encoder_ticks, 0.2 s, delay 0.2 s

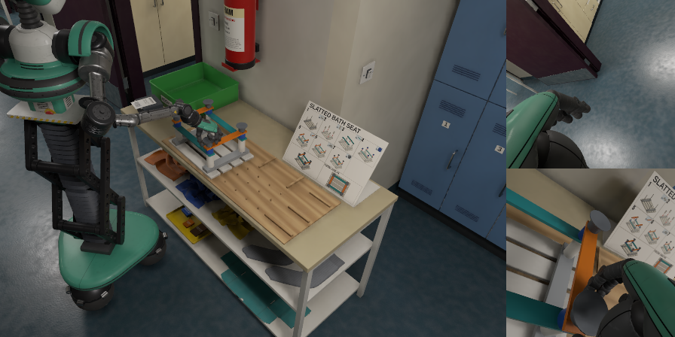R joints -66 13 55 119 39 -44 26, 69 -596 174, -2 0 -100, 57 -82 -1, 47, tips 15 16 124, 24 77 125, 6 77 125, -10 41 66, -22 39 59. L joints 28 121 -54 138 59 -26 54, 329 378 331, 0 0 -100, -100 -1 0, 96, tips 15 12 123, 21 -106 124, 4 -106 125, -13 -107 122, -28 -104 102. Torso joints 419. Base. Camera -1294 -976 1220, 76 10 -65, 15 -99 2
1295,2190,2670,3403,2489,1548,2340,47,15,16,124,24,77,125,6,77,125,-10,41,66,-22,39,59,2369,3427,1439,3616,2718,1749,2661,96,15,12,123,21,-106,124,4,-106,125,-13,-107,122,-28,-104,102,419,0,0,2048

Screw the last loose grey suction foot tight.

1331,2231,2739,3251,3000,1490,1554,47,15,16,124,24,77,125,6,77,125,-10,41,66,-21,39,59,2369,3425,1439,3616,2714,1747,2663,96,15,12,123,21,-106,124,4,-106,125,-13,-107,122,-28,-104,102,420,0,0,2048
